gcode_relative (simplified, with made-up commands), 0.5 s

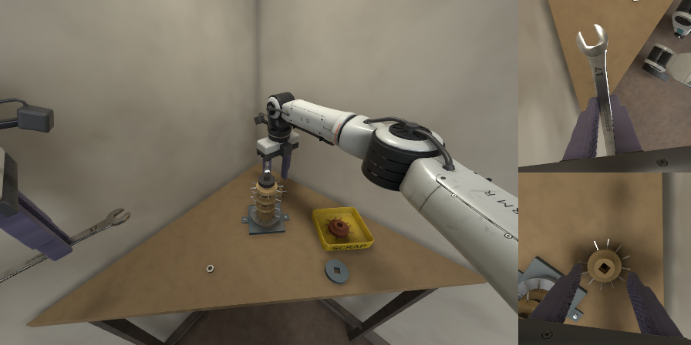R 637 -137 68, 0 0 -100, 45 -89 0, 65. L 359 290 221, 0 0 -100, -80 -60 0, 17. Base. Camera 155 -12 506, 76 -11 -64, -14 -99 0

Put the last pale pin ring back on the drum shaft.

T1 G91 G1 X0.0 Y0.2 Z-31.6 A0.0 B0.2 C0.0 S53.8
T2 G91 G1 X0.0 Y0.0 Z0.0 A0.0 B0.0 C0.0 S0.0
